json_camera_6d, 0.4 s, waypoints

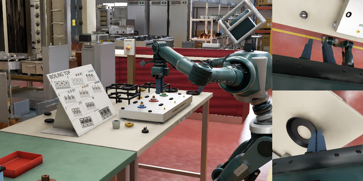R 460 4 2826, -34 94 5, 88 30 38, 2. L 113 2 1895, 0 98 18, 40 -17 90, 27. Base. Camera 1362, 0 -98 -18
{"right": {"position": [0.460, 0.004, 2.826], "rotation": [-0.338, -0.170, 0.926, 0.878, 0.295, 0.375], "gripper": 0.002}, "left": {"position": [0.113, 0.002, 1.895], "rotation": [-0.918, -0.075, 0.390, 0.398, -0.167, 0.902], "gripper": 0.027}, "base": [0.000, 0.000, 0.000]}

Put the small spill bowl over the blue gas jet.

{"right": {"position": [0.439, -0.062, 2.802], "rotation": [-0.375, -0.167, 0.912, 0.865, 0.289, 0.409], "gripper": 0.000}, "left": {"position": [0.112, 0.002, 1.895], "rotation": [-0.918, -0.075, 0.391, 0.398, -0.167, 0.902], "gripper": 0.027}, "base": [0.000, 0.000, 0.000]}
